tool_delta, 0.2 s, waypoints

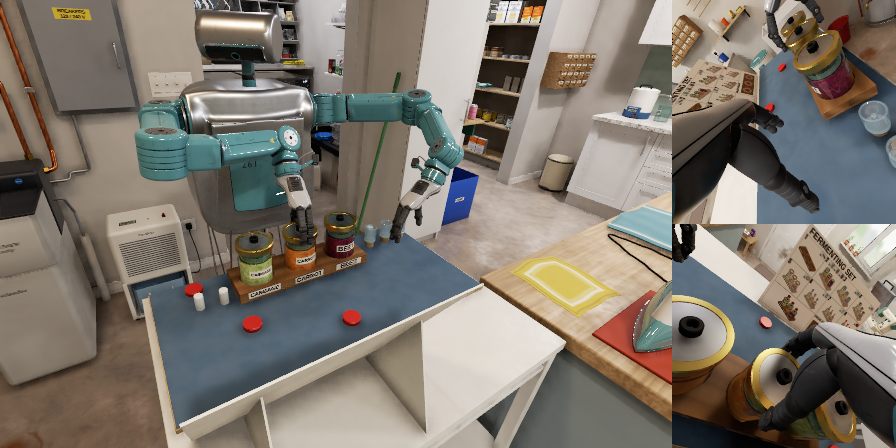R -69 439 750, 2 100 0, 33 -1 -94, 87, tips 7 -5 123, 23 96 125, 5 97 125. L 211 456 804, -1 100 0, 69 1 72, 96, tips 15 13 123, 21 -106 124, 4 -107 125. Base. Camera 1480, 2 49 87, 100 -4 0

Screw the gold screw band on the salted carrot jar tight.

R500500492500500500509t505493500i499509499m500509500 L500500500500500501500t500500500i500500500m501499500 B500501500
